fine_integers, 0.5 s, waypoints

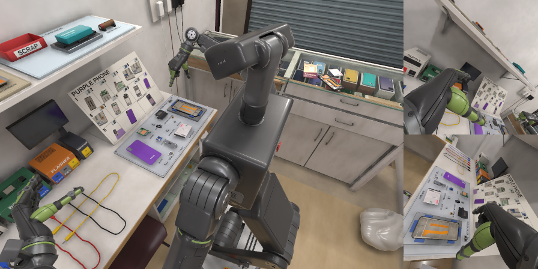R 486 -331 169, 0 2 -100, 35 94 2, 72, tips 15 -12 123, 15 106 124, 6 43 74, -10 40 66, -21 39 60. L 386 375 309, 29 -94 -18, -95 -28 -11, 96, tips 15 12 123, 21 -106 124, 4 -106 125, -13 -107 122, -28 -104 102. Base. Camera -57 413 773, 33 -58 -75, -88 -48 -1
48614,-33052,16936,-5581,-30824,-347,7171,1512,-1228,12299,1536,10555,12376,597,4329,7393,-974,3976,6627,-2147,3893,5993,38601,37466,30876,15332,-12594,13915,9600,1501,1200,12308,2111,-10566,12424,397,-10620,12530,-1256,-10690,12154,-2815,-10437,10222,0,0,0

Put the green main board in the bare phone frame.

49616,-29661,15936,-5599,-30891,-375,5457,1515,-22,12468,1536,9335,12551,590,4309,7465,-979,3979,6609,-2130,3895,5988,38425,37370,30876,15324,-12599,13928,9600,1500,1195,12310,2112,-10562,12425,398,-10616,12531,-1257,-10692,12153,-2815,-10435,10223,79,42,-7
